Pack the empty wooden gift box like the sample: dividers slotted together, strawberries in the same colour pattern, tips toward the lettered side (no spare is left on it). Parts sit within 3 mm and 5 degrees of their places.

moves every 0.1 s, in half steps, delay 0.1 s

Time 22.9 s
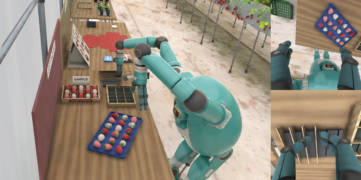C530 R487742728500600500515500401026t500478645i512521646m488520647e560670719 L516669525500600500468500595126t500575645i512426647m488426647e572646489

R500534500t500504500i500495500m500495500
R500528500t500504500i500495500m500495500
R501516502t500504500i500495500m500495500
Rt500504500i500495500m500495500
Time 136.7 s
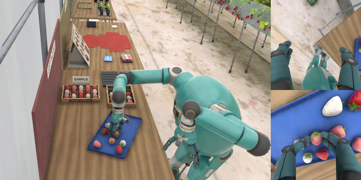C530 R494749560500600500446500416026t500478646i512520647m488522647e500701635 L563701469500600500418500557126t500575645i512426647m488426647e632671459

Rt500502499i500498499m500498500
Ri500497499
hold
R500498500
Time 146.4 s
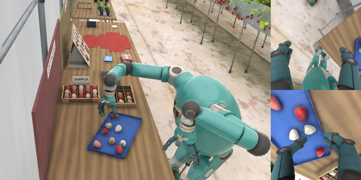C530 R478739581498600499418499557046t500468646i512531647m488531647e500695653 L563701469500600500418500557126t500575645i512426647m488426647e632671459

R497512426500490497500
R500520461500496500500
R498514487
hold
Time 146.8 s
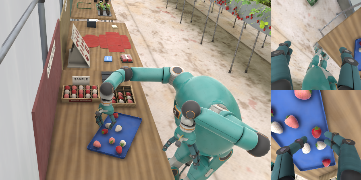C530 R478741564500600500414500551046t500468646i512531647m488531647e500695635 L563701469500600500418500557126t500575645i512426647m488426647e632671459

hold
hold
R500518500500502500500t500505500i500494500m500495500
R497534500500506500500
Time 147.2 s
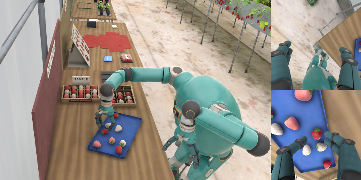C530 R478742564500600500414500551046t500468646i512531647m488531647e500695635 L563701469500600500418500557126t500575645i512426647m488426647e632671459

R497536500t500505500i500494500m500494500
R499526498500502500500t500505500i500494500m500494500
R502516499t500505500i500494500m500494500
Rt500505500i500494500m500494500
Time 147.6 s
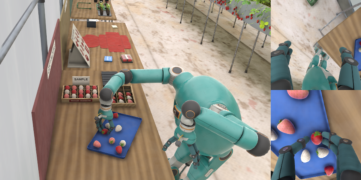C530 R477749563500600500416500554032t500475646i512523647m488524647e500699635 L563701469500600500418500557126t500575645i512426647m488426647e632671459

Rt500505500i500494500m500494500
Rt500502499i500498499m500498499
Rt500502499i500498499
hold
hold
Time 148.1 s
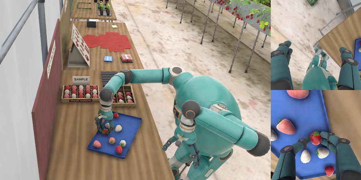C530 R478749563500600500416500554027t500477646i512520647m488521647e500699635 L563701469500600500418500557126t500575645i512426647m488426647e632671459

hold
hold
R498496501
R498480501
R500460503
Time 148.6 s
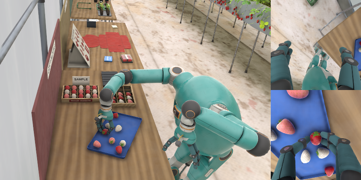C530 R477749564500600500416500554027t500477646i512520647m488521647e500699635 L563701469500600500418500557126t500575645i512426647m488426647e632671459

R503450518500504500500
R505452538500506500500
R509468572500512500500
R513484603500516500500e500490605
